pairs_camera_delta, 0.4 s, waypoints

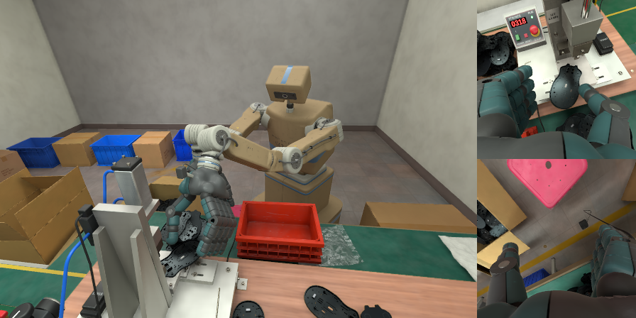R -126 155 896, 7 91 41, 74 23 -63, 156, tips 0 -96 181, 43 93 183, 14 93 183, -14 93 183, -43 93 183. L -113 199 553, -17 95 -26, -91 -5 41, 92, tips 0 60 180, 43 -57 184, 14 -57 184, -14 -57 184, -43 -57 184. Camera 569, -5 -88 -47

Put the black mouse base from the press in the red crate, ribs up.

R: position x=+2 y=+7 z=+8 rotation rx=+3.1 ry=+0.1 rz=+0.8 index index_x=+0 index_y=-1 index_z=+0 middle middle_x=+0 middle_y=-1 middle_z=+0 ring ring_x=+0 ring_y=-1 ring_z=+0 little little_x=+0 little_y=-8 little_z=+3 | L: position x=-13 y=-1 z=+13 rotation rx=+0.0 ry=+0.3 rz=-1.4 grip=-1 index index_x=+0 index_y=+1 index_z=+0 middle middle_x=+0 middle_y=+1 middle_z=+0 ring ring_x=+0 ring_y=+1 ring_z=+0 little little_x=+0 little_y=+1 little_z=+0
